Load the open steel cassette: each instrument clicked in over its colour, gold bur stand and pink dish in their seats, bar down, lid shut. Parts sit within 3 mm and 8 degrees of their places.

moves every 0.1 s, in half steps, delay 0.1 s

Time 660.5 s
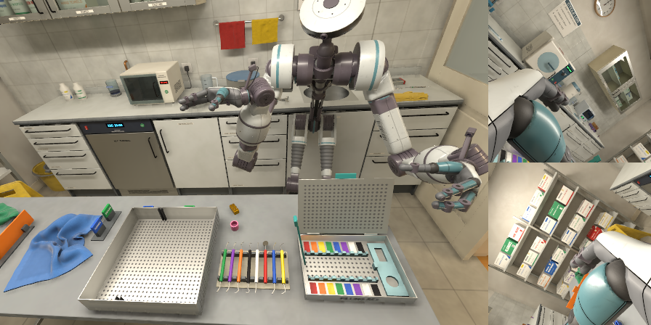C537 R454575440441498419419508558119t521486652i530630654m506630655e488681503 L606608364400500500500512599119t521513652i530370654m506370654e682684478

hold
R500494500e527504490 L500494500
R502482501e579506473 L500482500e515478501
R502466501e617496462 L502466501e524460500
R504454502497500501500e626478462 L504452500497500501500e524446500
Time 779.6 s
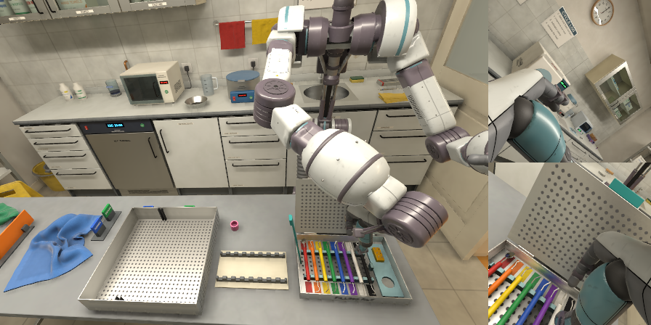C537 R568652354498600498500502600025t522526653i522590655m509554593e515568416 L607572324400500500500512599119t521514652i530370654m506370654e690638444

R395488517498474508500i499504501
R396486520498474508500e432444517
R400478526498474508500e438414515
R406466531498472508500e435412520
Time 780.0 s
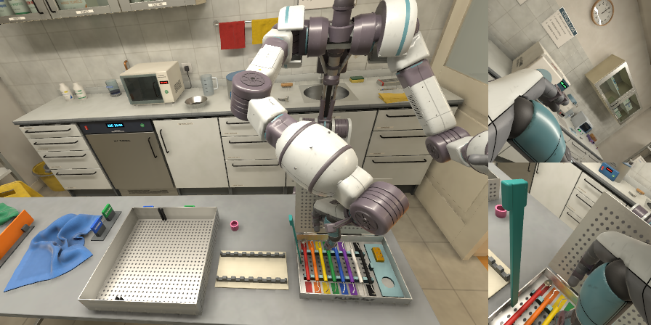C537 R543649358493600495478503597026t522526653i522590655m509554593e499561420 L607573324400500500500512599119t521514652i530370654m506370654e690638444

R414472546501472507500e428438530
R420486557501474507500
R418502557498474508500
R415518555498474508500
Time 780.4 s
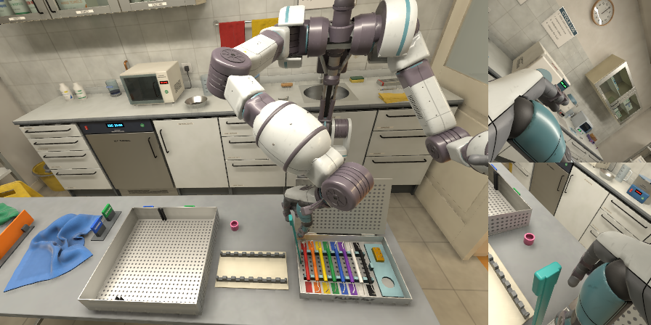C537 R525644366489599492458503591026t522526653i522590655m509554593e483547426 L607573324400500500500512599119t521514652i530370654m506370654e690638444

R411530553499474506500
R409530548499476506500
R406526544498476508500
R407528543499478506500
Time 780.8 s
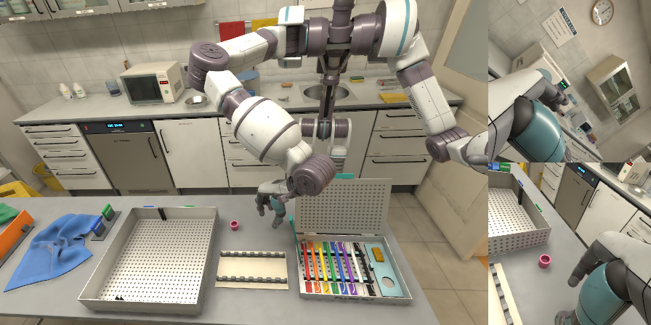C537 R506649377487598488442502581026t522526653i522590655m509554593e468544437 L607573324400500500500512599119t521514652i530370654m506370654e690638444

R410534542499482506500
R414540537498486504500
R434546527499492502500
R459546516
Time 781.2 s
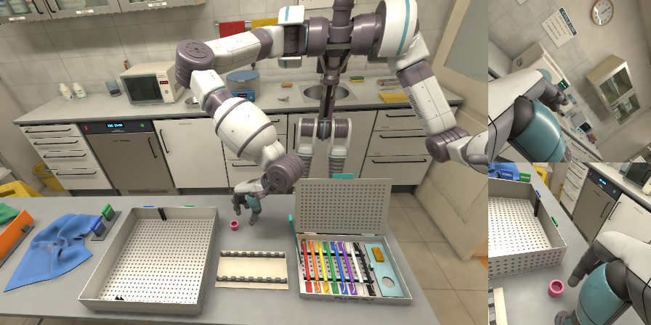C537 R486656386485598485431501572026t522526653i522590655m509554593e456545447 L607572324400500500500512599119t521514652i530370654m506370654e690638444

R484530506
R496512500499500502500
hold
hold
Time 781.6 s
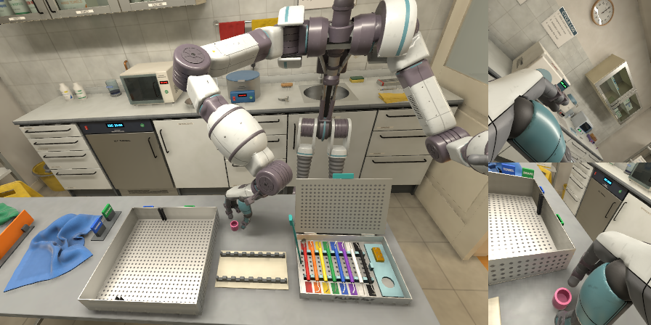C537 R481662388485598484430501572026t522526653i522590655m509554593e454548450 L607573324400500500500512599119t521514652i530370654m506370654e690638444

R492504503
R485510504500498500500
R488518503
R495520502
